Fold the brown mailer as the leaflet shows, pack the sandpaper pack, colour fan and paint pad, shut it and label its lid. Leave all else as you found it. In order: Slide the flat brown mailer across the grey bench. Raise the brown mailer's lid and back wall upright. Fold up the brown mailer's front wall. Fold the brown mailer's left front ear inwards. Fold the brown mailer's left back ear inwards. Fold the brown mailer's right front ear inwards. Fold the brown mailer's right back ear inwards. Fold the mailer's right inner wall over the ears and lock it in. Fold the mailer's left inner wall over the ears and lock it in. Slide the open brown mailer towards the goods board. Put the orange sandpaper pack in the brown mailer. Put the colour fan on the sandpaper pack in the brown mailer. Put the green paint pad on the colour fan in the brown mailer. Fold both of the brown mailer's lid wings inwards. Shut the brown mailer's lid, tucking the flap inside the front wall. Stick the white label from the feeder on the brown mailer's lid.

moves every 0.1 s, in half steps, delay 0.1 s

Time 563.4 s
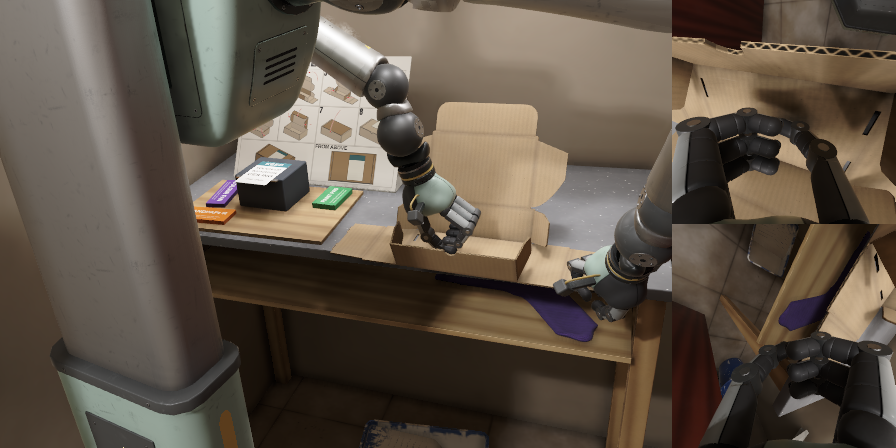C527 R594650462502583556478446581000t500500645i523511609m500511608r477511608e589524384 L543642501534594493416533542000t500499643i523489608m500488608r477489608e465532539

R510490524
R504480507
R501474502
R498472501
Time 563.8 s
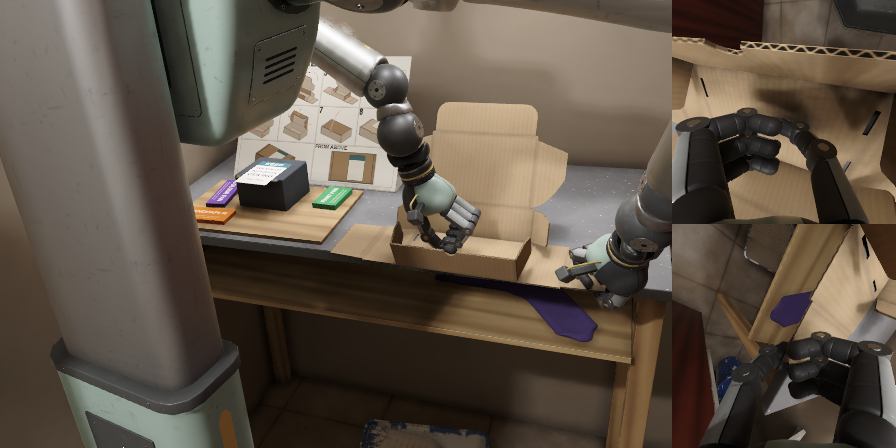C527 R596647466502583556478446581000t500500645i523511609m500511608r477511608e589524386 L543642501534594493416533542000t500499643i523489608m500488608r477489608e465532539

R496456509500496500500
R493438517500492500500
R488430524500488500500
R481432530498482501500
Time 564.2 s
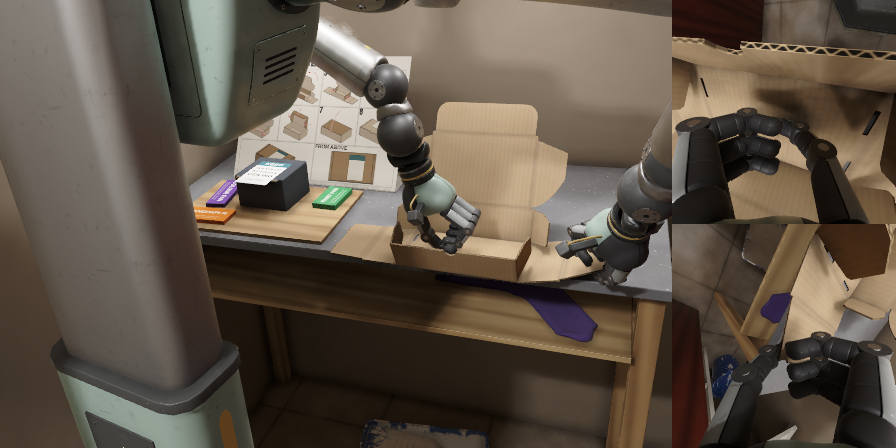C527 R595636469501583556475446580000t500500646i523511609m500511608r477511608e589519382 L543642501534594493416533542000t500499643i523489608m500488608r477489608e465532539

R475438535496476500500t500501499
R468442539495474498500 Lt500528510
R460448541494470496500
R455454543492468497500
